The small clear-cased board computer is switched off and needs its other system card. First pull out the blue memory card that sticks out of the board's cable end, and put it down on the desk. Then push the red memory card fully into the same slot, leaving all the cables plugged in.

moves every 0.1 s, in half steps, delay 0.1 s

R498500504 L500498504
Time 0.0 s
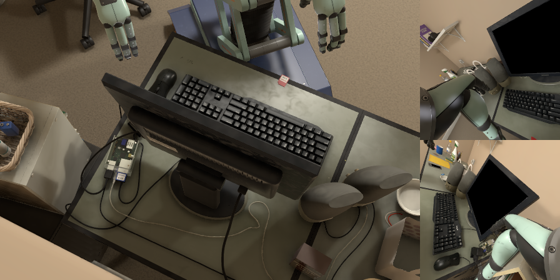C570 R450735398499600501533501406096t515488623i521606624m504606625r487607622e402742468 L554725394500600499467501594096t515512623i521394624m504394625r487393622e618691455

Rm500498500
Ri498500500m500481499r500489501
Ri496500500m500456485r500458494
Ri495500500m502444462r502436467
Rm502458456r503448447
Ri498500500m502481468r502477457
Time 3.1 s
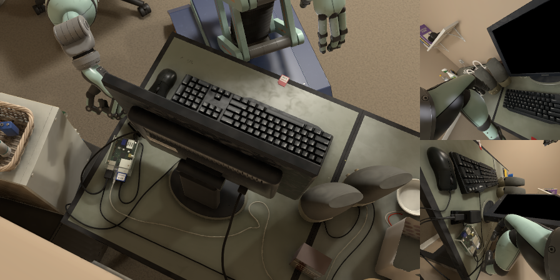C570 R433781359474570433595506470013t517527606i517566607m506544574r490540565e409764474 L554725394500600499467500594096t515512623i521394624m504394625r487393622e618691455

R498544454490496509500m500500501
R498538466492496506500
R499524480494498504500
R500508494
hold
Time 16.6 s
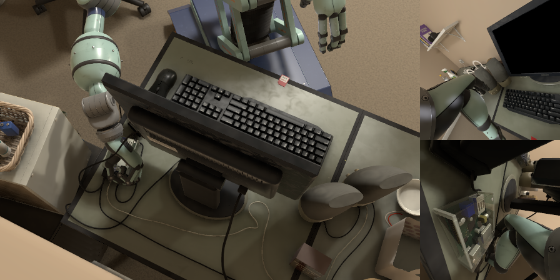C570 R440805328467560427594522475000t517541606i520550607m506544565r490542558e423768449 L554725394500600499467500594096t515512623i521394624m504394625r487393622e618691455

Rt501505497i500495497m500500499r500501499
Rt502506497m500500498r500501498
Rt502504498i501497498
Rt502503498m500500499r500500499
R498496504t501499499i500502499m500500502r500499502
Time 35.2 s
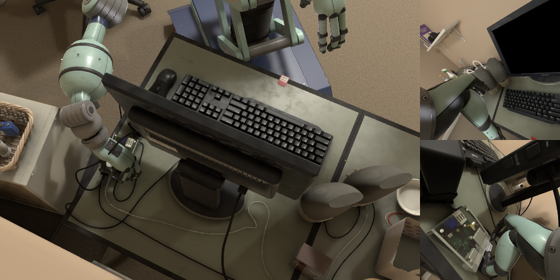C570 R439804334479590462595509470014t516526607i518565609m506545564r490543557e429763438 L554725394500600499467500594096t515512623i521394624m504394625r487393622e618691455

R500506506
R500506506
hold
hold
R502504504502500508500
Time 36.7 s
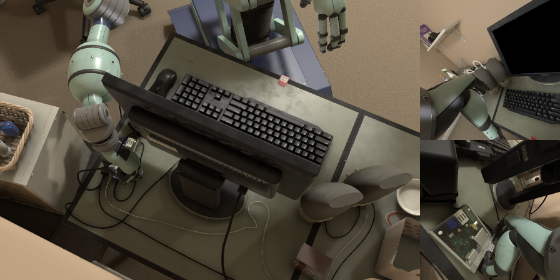C570 R439805334465588467592526471014t516526607i518565609m506545564r490543557e430761436 L554725394500600499467500594096t515512623i521394624m504394625r487393622e618691455

Ri500494499
hold
Rt501500500i500495500
Rt501501500i500499499
Rt502504499i501497498m500500499r500501499
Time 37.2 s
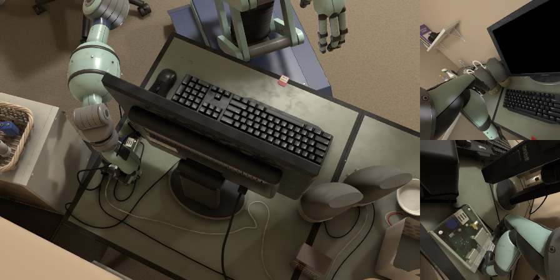C570 R439805334465588467592526471011t516526606i518560608m506544574r490540566e430761436 L554725394500600499467500594096t515512623i521394624m504394625r487393622e618691455

Rt502507498i501495496m500500497r500500497
Rt502507498i501494497
Rt502505498m500500497r500500497
Rm500500497r500500497
Rm500500497
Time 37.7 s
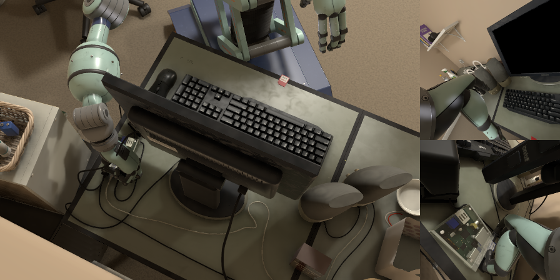C570 R438805334464588467592526471008t515529607i518561608m506544570r490540562e430761436 L554725394500600499467500594096t515512623i521394624m504394625r487393622e618691455

R500504502494500500500m500500497r500501497
R498504500486500503500
R496504498484500503500m500500497r500501497
R496502498484500503500
R496504496484500505500
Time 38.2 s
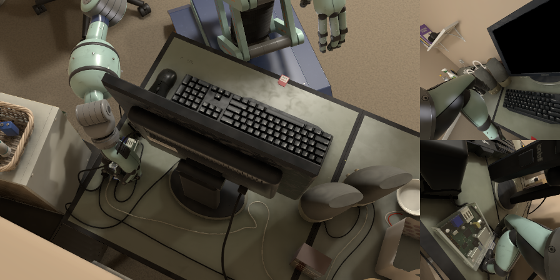C570 R438805333462583459591526468008t516530606i518562608m507544565r490541558e428763440 L554725394500600499467500594096t515512623i521394624m504394625r487393622e618691455

R496504496484500505500m500501498r500501498
R496502498484500503500
R494502498482500503500
R494502496482500503500
R496502496484500503500
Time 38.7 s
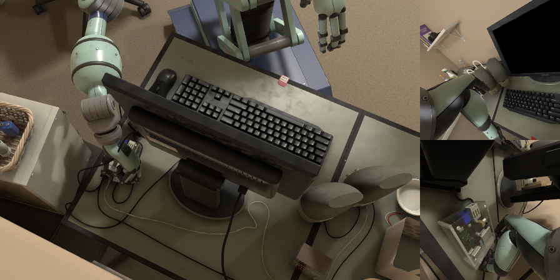C570 R437805331459575448590526465008t516530606i518562608m507545564r490542556e426765444 L554725394500600499467500594096t515512623i521394624m504394625r487393622e618691455

R494502496484500503500
R496502498482500505500
R496502498482500505500
R494502498484500503500
R496502498490500501500
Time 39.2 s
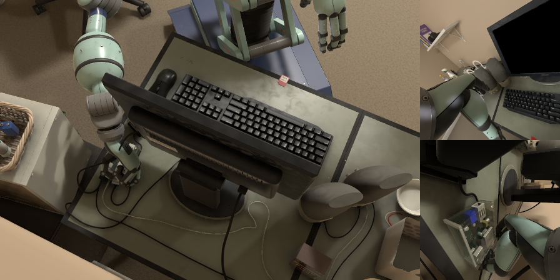C570 R436805330455565438589525462008t516530606i518562608m507545564r490542556e424767448 L554725394500600499467500594096t515512623i521394624m504394625r487393622e618691455

hold
hold
hold
hold
R500498502506496496500t501501499i501496498
R502496500516492493500t500501500i500499500
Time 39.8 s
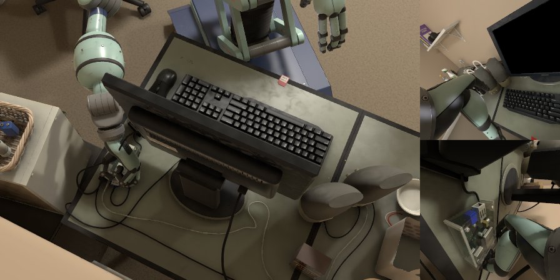C570 R437804329456565438589525463008t516530606i518562608m507545564r490542556e424767448 L554725394500600499467500594096t515512623i521394624m504394625r487393622e618691455

R502494498523498489500t500499500i500501500
R500494500527506485500
R498496502529512484500t500498500i500501500
R498496504531514484500t500498500i500501500
R498496504531514484500t500496501i499503500
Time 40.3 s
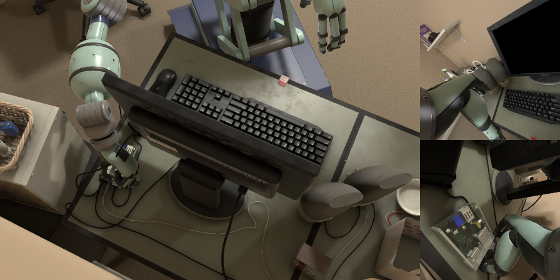C570 R437805329463583459590523464011t515528606i518564609m507545564r490542556e430762437 L554725394500600499467500594096t515512623i521394624m504394625r487393622e618691455

R500498504529512486500t500498500
R500498506522508491500m500500501r500500501
R503500510514504495500t501501499m500499503r500499503
R501502510506502498500m500499506r500499505 L498498504
R500504508i500500499r500499505
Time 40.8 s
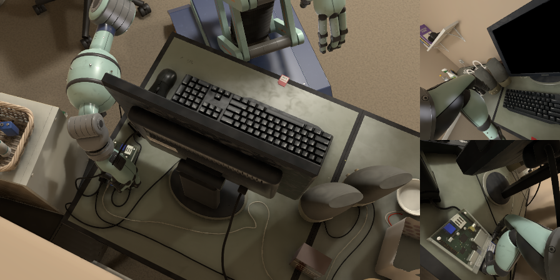C570 R438805330467591476590523462013t516527606i517566608m507544567r490541559e435758430 L554725394500600499467500594096t515512623i521394624m504394625r487393622e618691455

R500504506t501501500m500500504r500499504
Rt502501501
hold
hold
R498504506t502503500i500497500m500500504r500500504
Rt502505500i501495500
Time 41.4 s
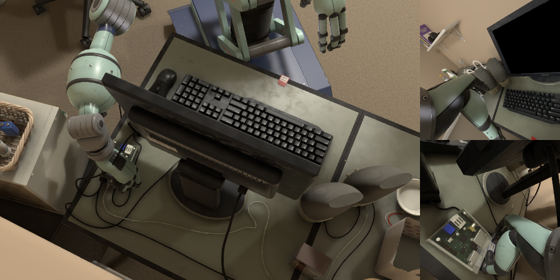C570 R438805330467591476590523462013t516527606i517566607m507544570r490540563e436758430 L554725394500600499467500594096t515512623i521394624m504394625r487393622e618691455

Rt502504500
Rt501499500i500498500
Rt501502499i500498499r500500499
Rt502505498i501496498m500500497r500500497
Rt502508497i501494497
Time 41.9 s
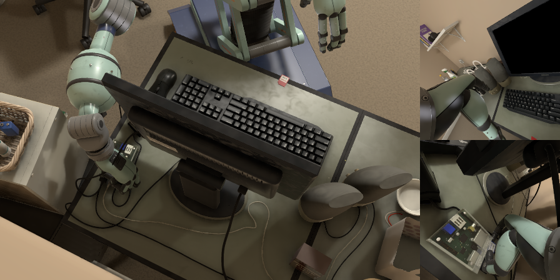C570 R438805330467591476590523462010t516528606i518563608m507544574r490540566e436758430 L554725394500600499467500594096t515512623i521394624m504394625r487393622e618691455

Rm500500497r500500497
Rt502508497i501493497m500500497r500500497
Rm500500497
Rm500500497r500500497
Rm500500497r500501497
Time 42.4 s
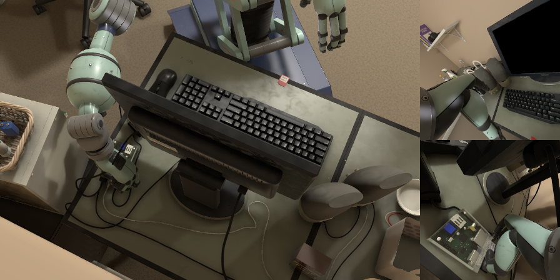C570 R437805330467591476590523462009t516529607i518562607m507544569r490540561e435758430 L554724394500600499467500594096t515512623i521394624m504394625r487393622e618691455

hold
Rm500500497r500501497
hold
Rm500500497r500501498
R500502504
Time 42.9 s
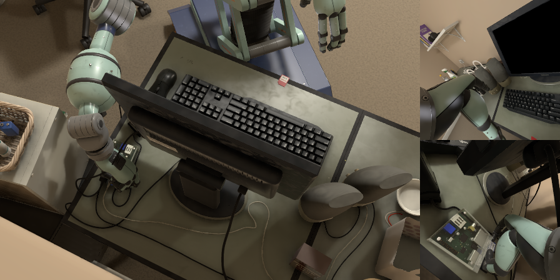C570 R437805330467591476590523462009t516530607i518562607m507544565r490542557e435758430 L554724394500600499467500594096t515512623i521394624m504394625r487393622e618691455

R500500506500494498500
R500500508500484498500
R500500508500476500500
R500500508500472500500
R500502508500480500500t501506497i501495499m500501499r500501499
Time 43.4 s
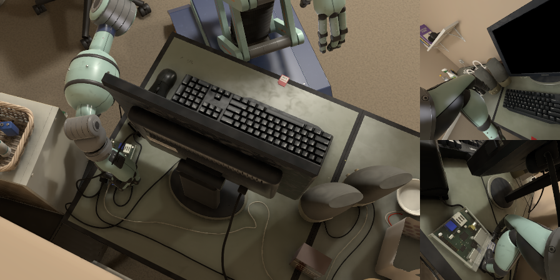C570 R438805330471591472594523475009t517530607i518562607m507544563r490542556e436757429 L554725394500600499467500594096t515512623i521394624m504394625r487393622e618691455

R500506506500490500500
Rt500505497i500496499
Ri500495498
Rt501506497i501494498
Rt501507496i501493497
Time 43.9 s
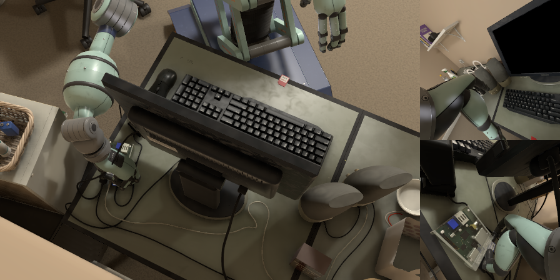C570 R438805330472591470596523482009t517530607i518563608m507545562r490543555e437755427 L554724395500600499467500594096t515512623i521394624m504394625r487393622e618691455

hold
R500506506496502500500
R498506504490506501500
R498506504486508501500
R498506502484508503500
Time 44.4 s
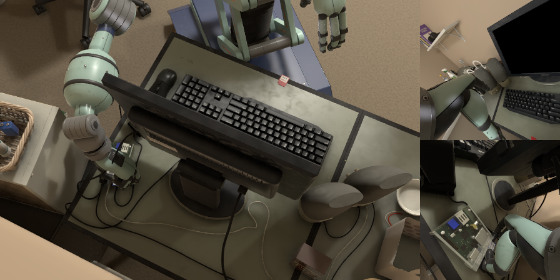C570 R438805330471589466595523478009t517530606i518563608m507545562r490543555e435758431 L554724395500600499467500594096t515512623i521394624m504394625r487393622e618691455

R498506502484508503500
R498506502484508503500
R498506502484508503500
R498506502484506503500
R498506502484506505500
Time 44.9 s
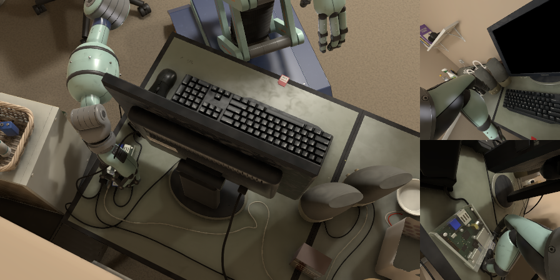C570 R437805330465583456593523470009t516530606i518563608m507545562r490543555e431762436 L554724395500600499467500594096t515512623i521394624m504394625r487393622e618691455

R498506502484508505500
R498504502484508503500
R498504502484508505500
R498504502484508505500
R498504502482508505500
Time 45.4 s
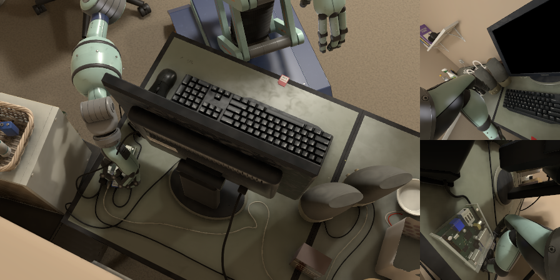C570 R437805329458574448589523461009t516530606i518563608m507545562r490543555e427765442 L554724394500600499467500594096t515512623i521394624m504394625r487393622e618691455

R498504502486506503500
hold
hold
R500502504498492500500
R500502504498482500500
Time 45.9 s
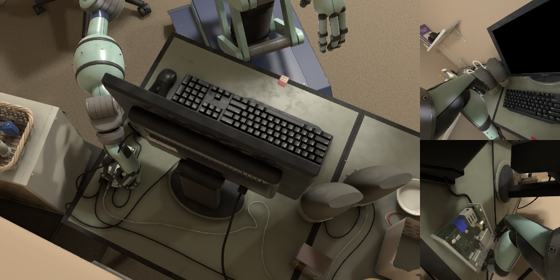C570 R437804329456570444588522458009t515530606i518563608m507545562r490543555e426767446 L554724394500600499467500594096t515512623i521394624m504394625r487393622e618691455

R498502504492478500500
R498502504486478501500
R498504504482484501500
R496504504480492501500
R498506504478498503500
